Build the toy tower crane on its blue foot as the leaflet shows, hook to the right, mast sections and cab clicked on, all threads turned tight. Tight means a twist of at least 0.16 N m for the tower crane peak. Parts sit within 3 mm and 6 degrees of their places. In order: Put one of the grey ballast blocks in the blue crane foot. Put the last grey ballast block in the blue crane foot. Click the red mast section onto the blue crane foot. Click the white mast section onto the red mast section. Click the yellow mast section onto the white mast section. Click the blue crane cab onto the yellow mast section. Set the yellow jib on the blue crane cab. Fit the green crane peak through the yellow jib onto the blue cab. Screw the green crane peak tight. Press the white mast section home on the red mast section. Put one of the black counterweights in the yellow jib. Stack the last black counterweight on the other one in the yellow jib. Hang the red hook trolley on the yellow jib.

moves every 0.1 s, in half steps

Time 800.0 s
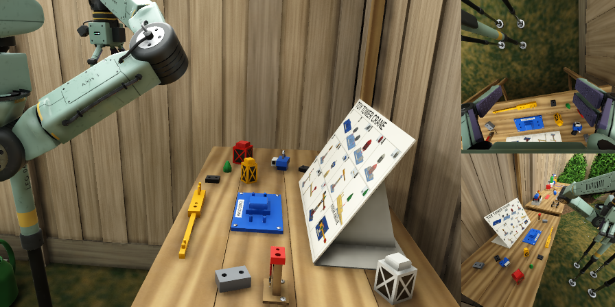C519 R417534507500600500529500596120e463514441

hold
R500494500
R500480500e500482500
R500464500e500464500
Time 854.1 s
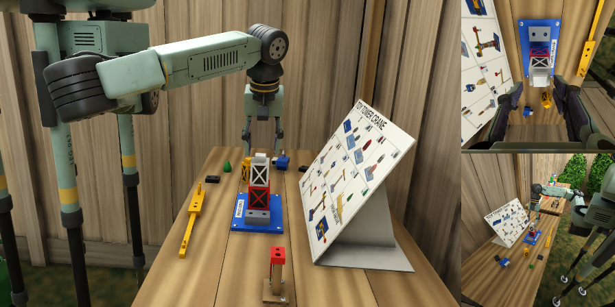C519 R519566461503596528401500510056e439526400

R545476565490476501500
R545492562490478501500
R532498544492484499500
R520500530494488500500
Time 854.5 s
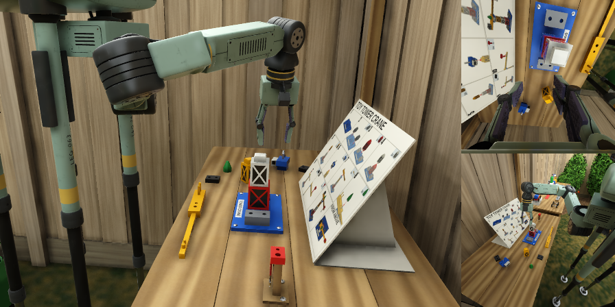C519 R527564472498598521400499495056e457519404

R511502517
R505502506
hold
R500500500
hold
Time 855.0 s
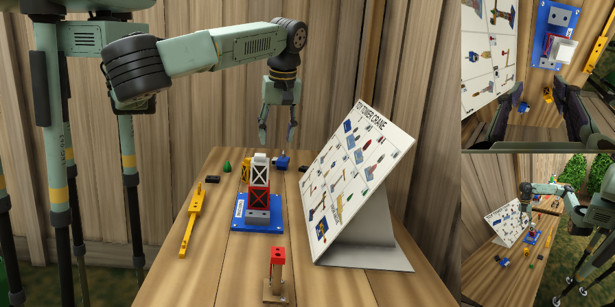C519 R528564474498598521400499494056e460518405

B496499500
B486497500
B470494500
B456491499
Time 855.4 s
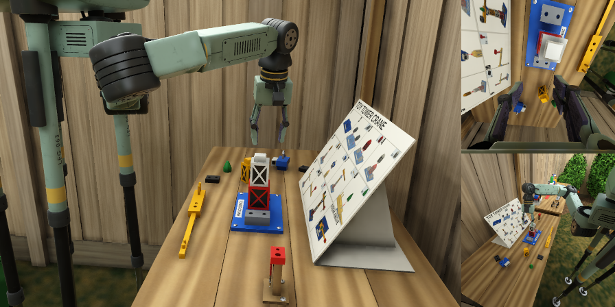C519 R521564474498598521400499494056e455518405

B446488499
B442488499
B444488500
B450490500
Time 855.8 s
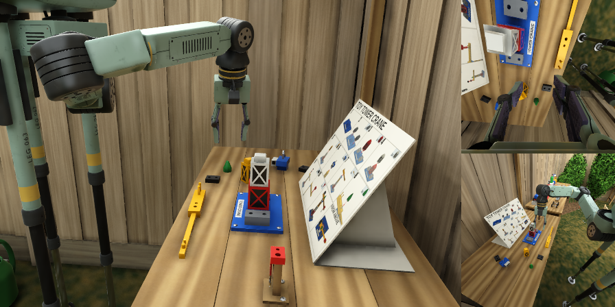C519 R496564477498598521400500494056e431518407

B463492500
B477495500
hold
hold
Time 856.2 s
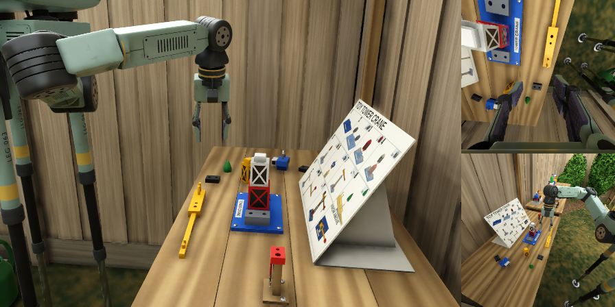C519 R488564477499598521400500494056e419518408

hold
hold
hold
hold
hold
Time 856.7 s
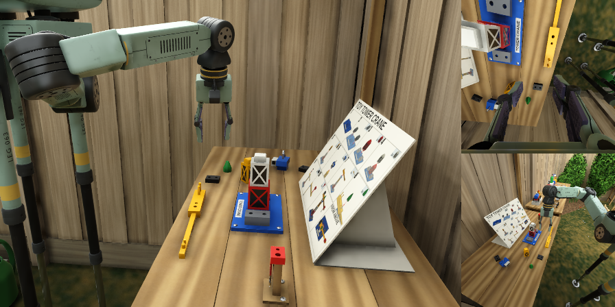C519 R489564477498598521400500494056e420518408

R508504512497496500500
R518510524496490498500
R532518544493484498500
R544522557492480499500
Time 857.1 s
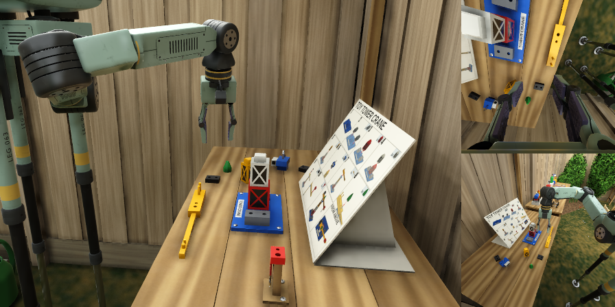C519 R492566482498598518401500488056e427517411

R553526568489476499500
R556530575487472498500
R558530577488470495500
R559530578488470495500e595504569
